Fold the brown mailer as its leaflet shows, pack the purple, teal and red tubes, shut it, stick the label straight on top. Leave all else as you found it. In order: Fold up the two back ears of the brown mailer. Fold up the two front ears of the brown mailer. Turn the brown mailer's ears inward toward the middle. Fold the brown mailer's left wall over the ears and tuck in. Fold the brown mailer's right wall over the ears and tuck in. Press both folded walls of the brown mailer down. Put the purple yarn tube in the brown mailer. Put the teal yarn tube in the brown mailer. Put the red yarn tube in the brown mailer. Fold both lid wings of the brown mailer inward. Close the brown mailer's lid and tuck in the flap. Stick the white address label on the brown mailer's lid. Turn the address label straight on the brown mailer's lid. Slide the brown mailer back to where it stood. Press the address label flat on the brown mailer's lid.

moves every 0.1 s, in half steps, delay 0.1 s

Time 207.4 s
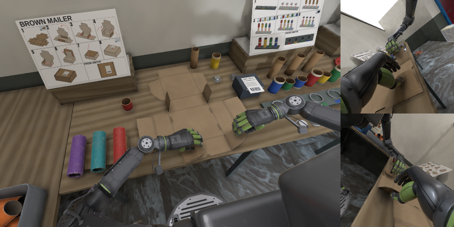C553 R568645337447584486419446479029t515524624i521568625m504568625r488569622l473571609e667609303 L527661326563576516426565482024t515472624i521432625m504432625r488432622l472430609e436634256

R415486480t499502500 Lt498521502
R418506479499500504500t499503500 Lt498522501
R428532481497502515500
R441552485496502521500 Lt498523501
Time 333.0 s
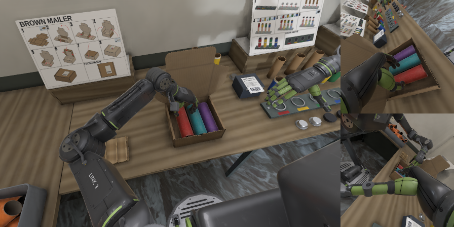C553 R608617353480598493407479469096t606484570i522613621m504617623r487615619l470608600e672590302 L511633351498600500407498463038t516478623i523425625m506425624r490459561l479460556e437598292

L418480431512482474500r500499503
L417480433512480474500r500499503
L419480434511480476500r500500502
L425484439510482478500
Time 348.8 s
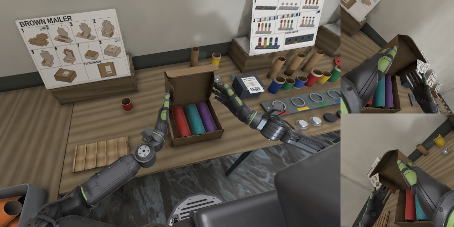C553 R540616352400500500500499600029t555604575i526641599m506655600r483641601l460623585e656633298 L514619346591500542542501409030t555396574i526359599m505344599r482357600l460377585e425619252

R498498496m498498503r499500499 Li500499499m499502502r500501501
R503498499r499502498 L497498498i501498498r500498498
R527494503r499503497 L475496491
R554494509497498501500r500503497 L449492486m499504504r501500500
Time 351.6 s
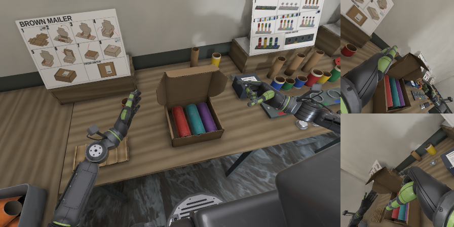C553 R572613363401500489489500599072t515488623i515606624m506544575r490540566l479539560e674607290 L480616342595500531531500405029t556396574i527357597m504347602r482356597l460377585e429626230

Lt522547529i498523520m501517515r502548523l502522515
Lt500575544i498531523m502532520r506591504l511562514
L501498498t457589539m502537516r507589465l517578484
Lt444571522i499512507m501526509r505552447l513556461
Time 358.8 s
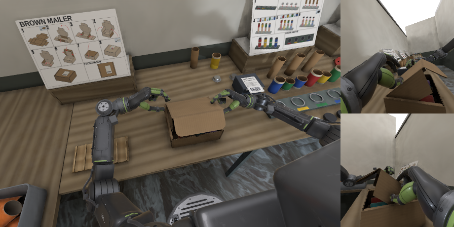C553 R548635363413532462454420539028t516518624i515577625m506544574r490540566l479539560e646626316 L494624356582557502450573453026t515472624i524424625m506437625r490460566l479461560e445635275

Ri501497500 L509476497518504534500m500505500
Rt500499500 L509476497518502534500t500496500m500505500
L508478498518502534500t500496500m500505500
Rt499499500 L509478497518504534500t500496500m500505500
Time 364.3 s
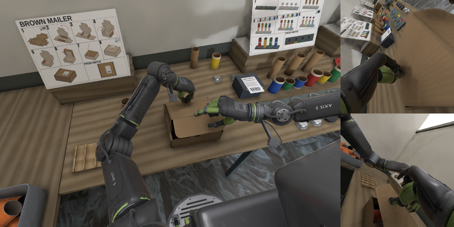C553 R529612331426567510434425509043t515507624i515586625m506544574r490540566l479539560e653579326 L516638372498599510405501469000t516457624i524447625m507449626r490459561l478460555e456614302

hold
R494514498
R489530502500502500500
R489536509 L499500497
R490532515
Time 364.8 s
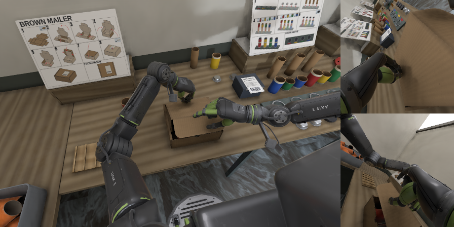C553 R527618332426567511434425510043t515507624i515586625m506544574r490540566l479539560e651584327 L516638372498599511405501469000t516457624i524447625m507449626r490459561l478460555e457614302

R492526523
R493522529
R492514533
R491508532t499500500
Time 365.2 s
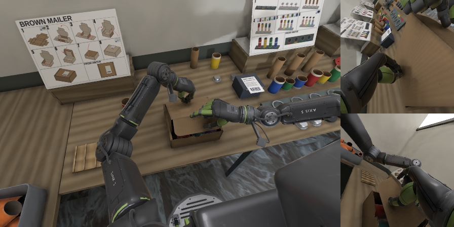C553 R526623338426567510434425510043t517507624i515586625m506544574r490540566l479539560e651592328 L516638372498599511405501469000t516457624i524447625m507449626r490459561l478460555e457614302

R494502520
R498500506t497501500
Rt496502500
R498498499
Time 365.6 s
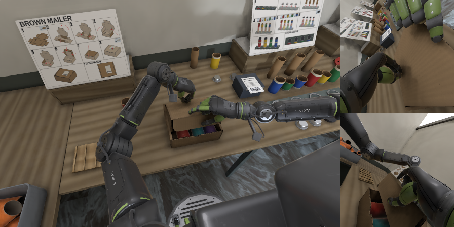C553 R525623341426567510434425510044t518507624i515586625m506544574r490540566l479539560e651595327 L516638372498599511405501469000t516457624i524447625m507449626r490459561l478460555e457614302

Rt495501500
Rt495501500
Rt495501500
Rt495501500
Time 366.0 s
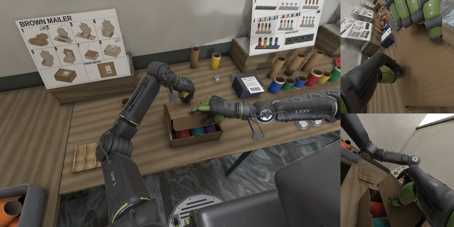C553 R525623341426567510434425511043t517507625i515586625m506544574r490540566l479539560e650595327 L516638372498599511405501469000t516457624i524447625m507449626r490459561l478460555e457614302

Rt495501499
R497498498501500498500t495501499
R495500497501500496500t495501499 Lm499502499
R492508494500500486500 L499504494
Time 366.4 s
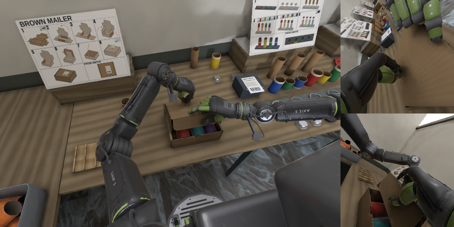C553 R525624341427567510434426511043t515508624i515586625m506544574r490540566l479539560e650593328 L516638372498599511405501469000t516457624i524447625m507449626r490459561l478460555e456614302

R490522493498498474500 L501508491
R489534491497498472500t497500500 L501512488t500495499
R494540487498500477500 L499516487
R501538484498502484500t497500500 L500518486
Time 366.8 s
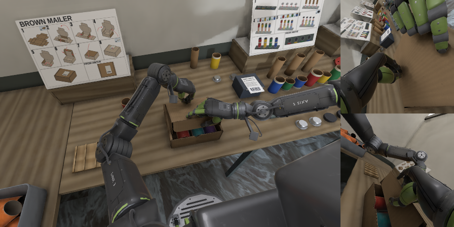C553 R524630340439579508422438512043t514507624i515586625m506544574r490540566l479539560e641577334 L516639372498599511405502469000t516457625i523447625m506449626r490459561l478460555e456616301

R507528478 L502518487
R519502472501502506500t498500500e514502493 L501514491
R531478468503504517500e543522475 L500512493
R542464470505504518500t499500500e567528460 L500512493
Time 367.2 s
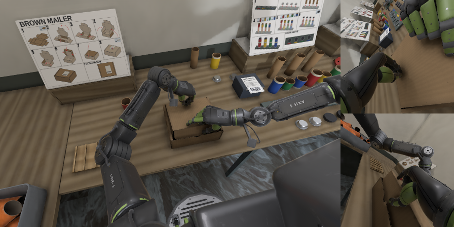C553 R528633334438578510423437514043t512507624i515587625m506544574r490540566l479539560e644577332 L517641370498599511405502469000t516457625i523448625m506449626r490459561l478460555e455617300

R551462474502502511500t502500500e575518449 L499518490
R559460479501500506500t503500500 L498520492
R557464483 L500520493
R533476490
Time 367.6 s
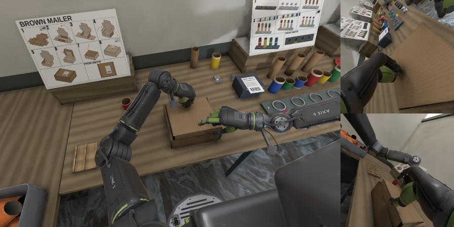C553 R540625330434574512427433513043t514507624i515587625m506544574r490540566l479539560e660580319 L517644369498599511405501469000t516457625i523447625m506449626r490459561l478460555e455619299

R508492496
L497504498t501488495i499504498m500506496
Lt502481492i498507497m500509495r500499498l500499499
Lt502480491i498508497m499509495r500500497l500499498
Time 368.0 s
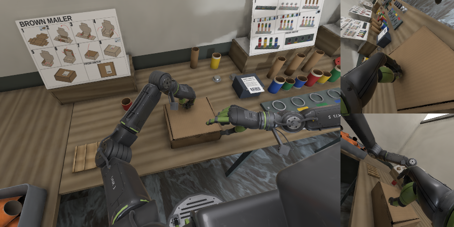C553 R541624330434574512427433513043t515507624i515587625m506544574r490540566l479539560e662581317 L517645369498599511405501469000t516455624i523447625m506450625r490459561l478460555e455619299

Lm499509495r500499497
R511492498 L497506498r500499497l500499498
R532484499 L497510498l500499498
R539482499 L498512496r499499498
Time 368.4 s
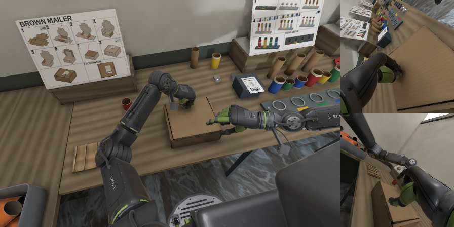C553 R544623330434574512427433513043t515507624i515587625m506544574r490540566l479539560e666583313 L517645369498599511405502469000t516454624i523447625m506451625r490458557l478458552e455619299

R536484500 L499512497
R529488500 L497512498
R531488501 L497514498t500491497i499504499m500504498r500499498l500499498
R539484502500500500500 L497518498t501488495i499505498m499505497r500499499l500500499
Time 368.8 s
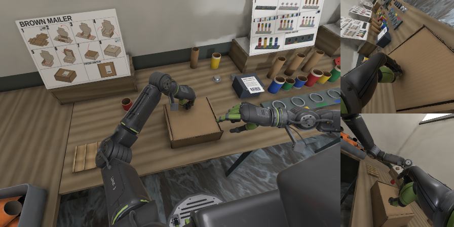C553 R552620330434574512427433514043t515507624i515587625m506544574r490540566l479539560e673591301 L517646369498599511405502469000t516454624i523448625m506451625r490457556l478458551e455619299

R538482501 L497520498t501482492i498508497m499508496
R519488500 Li498507497m499508495r500500501
hold
hold
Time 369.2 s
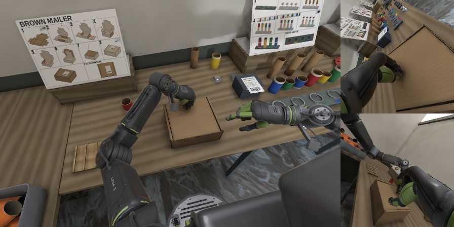C553 R558618330434574512427433514043t515507624i515587625m506544574r490540566l479539560e676590294 L517646369498599511405502469000t516454624i523448625m506452624r490457555l478458550e455620299

hold
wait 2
R498500503
hold
L497520498
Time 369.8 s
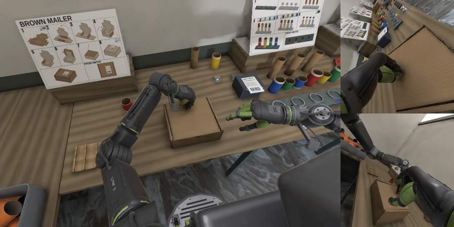C553 R558618331434574512427433514043t515507624i515587625m506544574r490540566l479539560e676590295 L517646369498599511405502469000t516454624i523448625m506452624r490457556l478458550e455620299

hold
hold
Re499506497
hold
Re498516496
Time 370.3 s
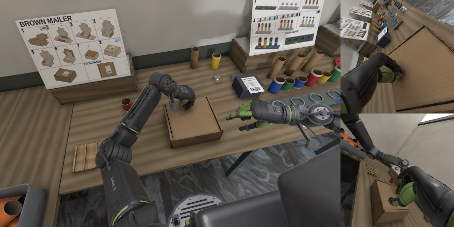C553 R558618331434574512427433514043t515507624i515587625m506544574r490540566l479539560e676591294 L517646369498599511405502469000t516454624i523448625m506452624r490457556l478458550e455619299

hold
Re501514496
hold
Re497516498
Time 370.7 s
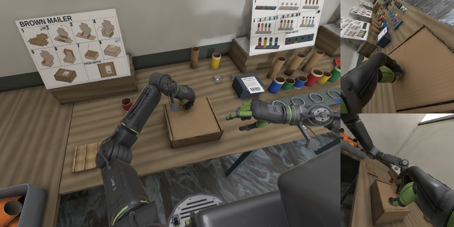C553 R558618331434574512427433514043t515507624i515587625m506544574r490540566l479539560e676594294 L517646369498599511405502469000t516454624i523448625m506452624r490457556l478458550e455620299

Re498520496
Re496524495
R497498501e499522494
Rt500502500i499499500e499522494
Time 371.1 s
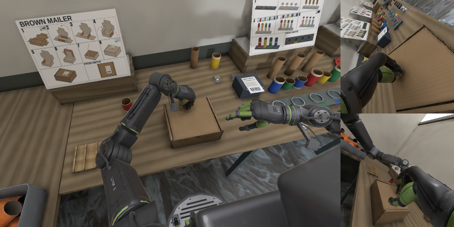C553 R558618331434574512427433514043t515507624i515587625m506544574r490540566l479539560e675598293 L517646369498599511405502469000t515454624i523448625m506452624r490457556l478458550e455620299

R503500502502504501500t500512500i499488500 L495514497
R512502508501508503500t500512500i500488500 L492506497
R517502511502512504500t500511500i500488500 L491498496
R518502512502514504500t500509500 L491488496
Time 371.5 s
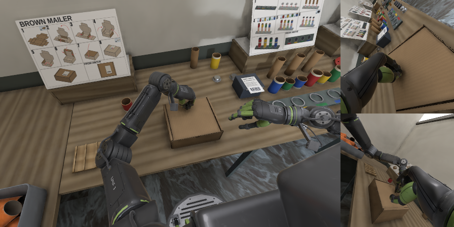C553 R560618333433572516430431517026t515519624i515575626m506544574r490540566l479539560e677597289 L517645369498599510405501469000t516453624i523447625m506452624r490457556l478458550e455619299

R518500509502514504500t500508500i500494500 L491480496
R518500509502514504500t500501500i500494500 L492474494
R519502510502514504500t500502500 L486476493500502500500
R520502513502514504500t501507499i501491498m500500499r500500499l500500499 L481476492499502497500
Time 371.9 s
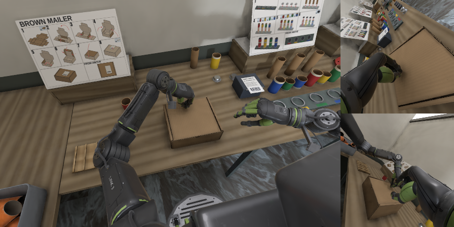C553 R565619336433570524434429524017t515524624i515568626m506544574r490540566l479539560e679595284 L514641368498599510405501470000t516453624i523447625m506452624r490457556l478458550e454617299

R522502514504516505500t500502500i500499500m500500501 L479476491
R523502515503518507500t501506499i501492498m500500499 L476476489499502497500t501485494i498508497m500506497r500500499
R534504520502524508500t500498501i500503501m500500501l501500500 L457474478497506493500t501495497i500503499m500502499r500499498l500499498
R544506527503530509500r500500501 L433474467496508488500t500500499i500501500m500499501r500500499l501500500e456492469
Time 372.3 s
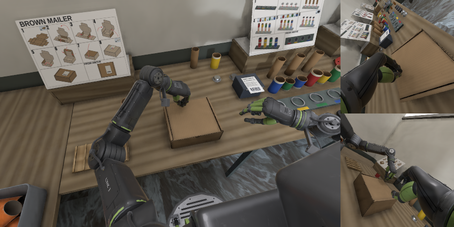C553 R573620342434565537443424533010t515528624i516564625m506543574r490540566l479539559e679601275 L506635365503600509404505473000t516455624i524447625m506451625r490456554l477457549e449616297

R548506532505534511500i499505501 L422472463496508485500i500501500r500501502l501501502
R550506533507536512500 L420472461496510485500t500498499m499500500r500502504l501502504
R552506534505536511500 L422472463496510485500r500501504
R551506536505536511500 L425474465494508487500r500501503l501501502
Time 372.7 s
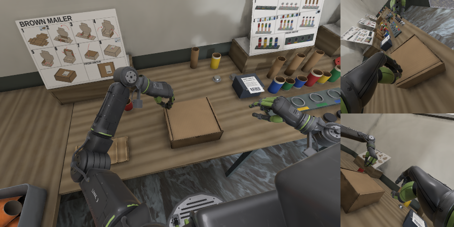C553 R583621349440559554458419542014t515527625i515567626m506544575r490540566l479539559e677611262 L492630358513599506403514478000t516456623i524446626m505451625r490458558l478459553e440615288

R549506535505536511500 L451482477496506492500l501500502
R549506535507536512500
R551506536507536512500 L498498499l500500501
R551506536505536511500
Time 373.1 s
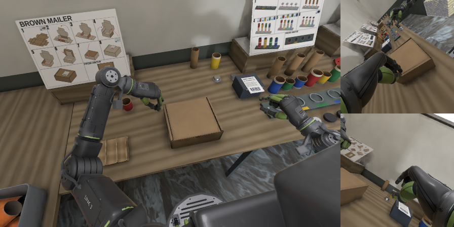C553 R596623359455551573480414548014t515527625i515567626m506544575r490540566l479539559e672621254 L485628355517599504403517480000t516456623i524446626m505451625r490459560l479460555e437614285

R549506535504534512500
R549506535504536512500
R549506535505536511500
R548508539505536511500 Lm501500500
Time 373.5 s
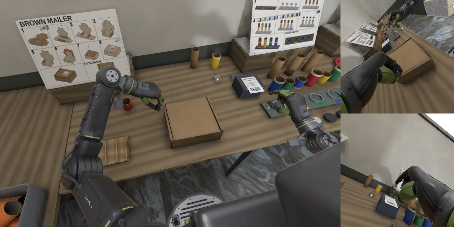C553 R608625367471545584501412548014t515527625i515567626m506544575r490540566l479539559e665631252 L485628355517599504403517480000t516456623i524446626m505451625r490459560l478460555e437614286

R541522551505532511500e455556521 Lt500497499
R529538565504526508500e446564534
R511552570502516504500e439566541
R495562569502506501500e432562541
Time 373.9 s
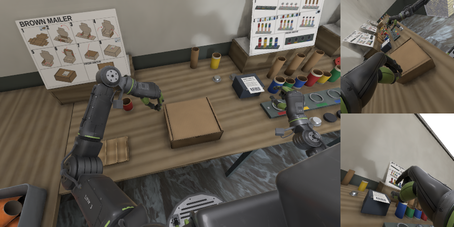C553 R614632379483542589513411545014t515527625i515567626m506544575r490540566l479539559e654644259 L485628355517599504403517480000t516456623i524446626m506450625r490459560l478460555e437614286

R487562563
R487558556 Li499502499
R492538533
R497514508
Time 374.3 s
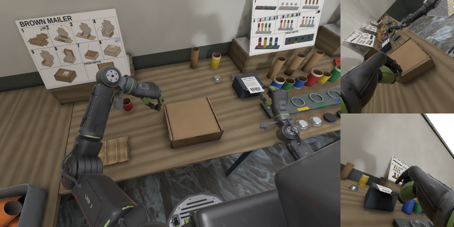C553 R611644392483542589513411544014t515527625i515567626m506544575r490540566l479539559e638655265 L485629355517599503403517480000t516456623i524446625m506450625r490459560l478460555e437614285

R502500497
R502498497
hold
hold
R501498498
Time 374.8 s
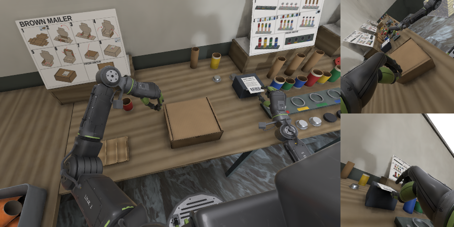C553 R611645392483542589513411544014t515527625i515567626m506544575r490540566l479539559e637656265 L485628355517599503403517480000t516456623i523446625m506450625r490459560l478460555e437614285

R502498497 Lt500498499
hold
Lm499500500
hold
hold
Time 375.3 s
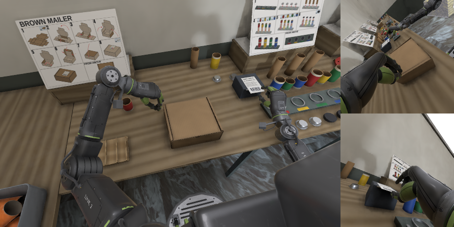C553 R611645391483542589513411544014t515527625i515567626m506544575r490540566l479539559e637656265 L485628355517599504403517480000t516456623i523446625m505450625r490459560l478460555e437614285

R497504515
R495510533
R493506536
R494502527
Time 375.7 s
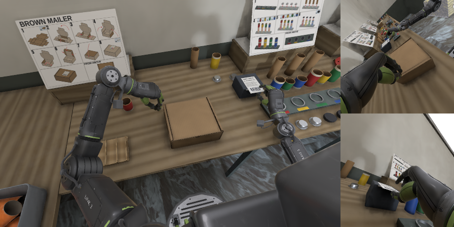C553 R610646397483542589513411544014t515527625i515567626m506544575r490540566l479539559e632658270 L485629355517599503403517480000t516456623i523446625m505450625r490459560l478460555e437614285

R497500512 Lt500497499m501501499
hold
hold
R501496498 Lm500501500
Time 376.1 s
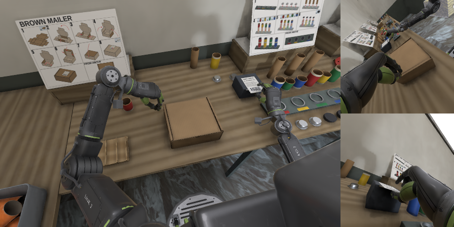C553 R610647399483542589513411544014t515527625i515567626m506544575r490540566l479539559e631658271 L485628355517599504403517480000t516456623i523446625m506450625r490459560l478460555e437614285

hold
hold
Rt500507500i500495500
hold
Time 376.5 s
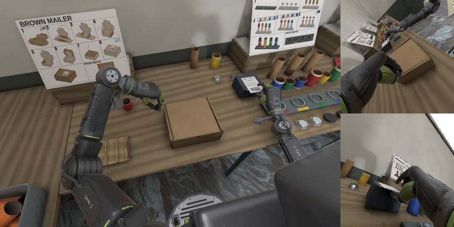C553 R610647399483542589513411544010t515530625i515565626m506544575r490540566l479539559e631658272 L485628355517599503403517480000t516456623i523446625m506450625r490459560l478460555e437614285

Rt500507500i501494500
Rt500506500i501494500
Rt500505500i501494500
Rt500505500i500494500
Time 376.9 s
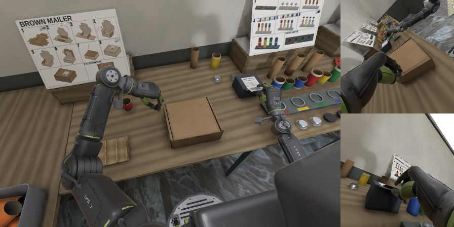C553 R610647399483542589513411544000t515536625i516558626m506544575r490540566l479539559e631658272 L485628355517599504403517480000t516456623i523446625m506450625r490459560l478460555e437614285

Rt499506500i500494500
Rt500506500i501494500
R501496498t500505498i501494498m500500499r500500499 L501498498
R501484503t502515494i503484494m500500497r500500498l500500498 L506500502t501498499
